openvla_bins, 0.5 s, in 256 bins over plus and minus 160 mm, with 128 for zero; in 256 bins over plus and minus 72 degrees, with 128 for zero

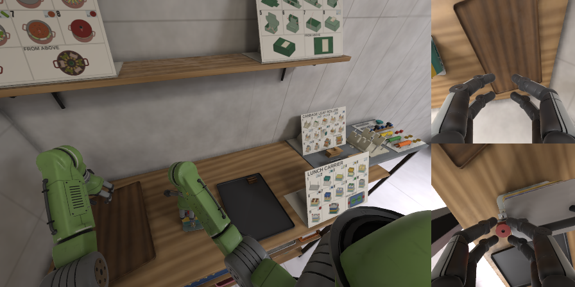R -107 290 687, 0 76 65, 9 -65 76, 14, tips 19 -17 147, 18 13 145, -18 15 146, -18 -16 147. L -456 215 639, -8 66 75, -98 6 -17, 27, tips 18 21 147, 18 -21 147, -18 -22 147, -18 22 147. Base. Camera 1687, 0 -76 -64

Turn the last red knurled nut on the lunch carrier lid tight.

128 120 121 128 118 120 47 128 128 128 128 130 129 128 128 128 128 129 128 128 128 128 128 128 128 55 128 128 128 128 128 128 128 128 128 128 128 128 128 128 128
